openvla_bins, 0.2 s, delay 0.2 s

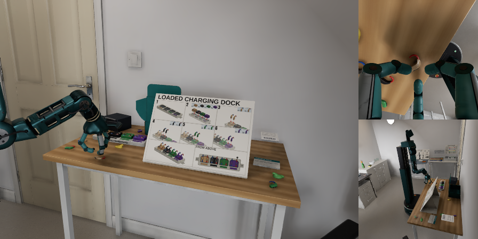R -339 138 1009, -3 96 27, -41 23 -88, 29, tips 0 -23 137, 20 11 136, -20 11 136. Base. Camera 446, 3 -96 -27

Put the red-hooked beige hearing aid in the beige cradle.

127 135 132 129 122 125 52 128 128 128 128 128 128 128 128 128 128 128 128
